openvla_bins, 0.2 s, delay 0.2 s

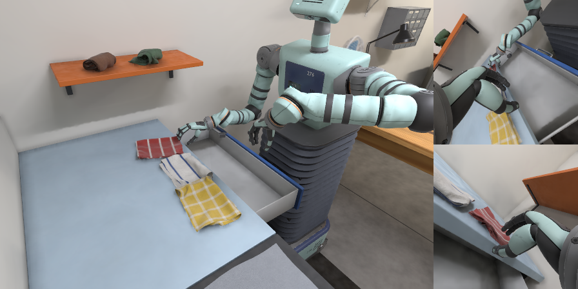R -141 -19 1134, -61 75 24, -72 -41 -56, 37, tips 12 15 105, 18 64 106, 3 64 106. L 141 1 834, -4 85 53, 57 46 -69, 36, tips 13 -15 104, 18 -64 106, 3 -64 105. Base. Camera 1414, 3 -84 -53

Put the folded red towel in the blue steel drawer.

126 129 127 130 130 126 143 128 126 128 128 130 128 128 130 129 128 128 128 128 128 128 113 128 128 128 128 128 128 128 128 128 128 128 128
